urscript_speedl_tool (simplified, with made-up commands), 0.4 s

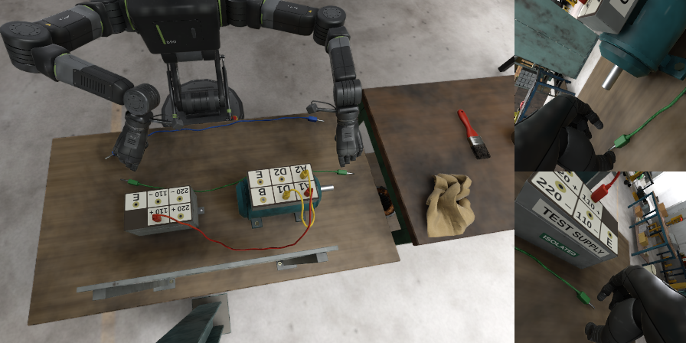R -328 763 321, -29 95 9, -22 2 -98, 22, tips 15 21 125, 15 73 126, 6 44 74, -10 41 66, -22 39 59. L 333 772 353, 30 95 -6, 3 5 100, 22, tips 16 -21 124, 15 -73 125, 6 -43 74, -10 -40 66, -22 -39 60. Base. Camera 1647, 6 93 36, 100 -6 0

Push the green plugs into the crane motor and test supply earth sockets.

right: speedl(in_tool([0.005, 0.113, 0.128, -0.01, -0.42, 0.05]), a=5)
right: rq_move(198)
right: set_thumb([0.000, 0.000, 0.000])
right: set_index([0.000, 0.000, 0.000])
right: set_middle([0.000, 0.000, 0.000])
right: set_ring([0.000, 0.000, 0.000])
right: set_little([0.000, 0.000, 0.000])
left: speedl(in_tool([-0.005, -0.036, 0.118, -0.05, -0.42, 0.17]), a=5)
left: rq_move(198)
left: set_thumb([0.000, 0.000, 0.000])
left: set_index([0.000, 0.000, 0.000])
left: set_middle([0.000, 0.000, 0.000])
left: set_ring([0.000, 0.000, 0.000])
left: set_little([0.000, 0.000, 0.000])
set_base([0.000, 0.000, 0.000])
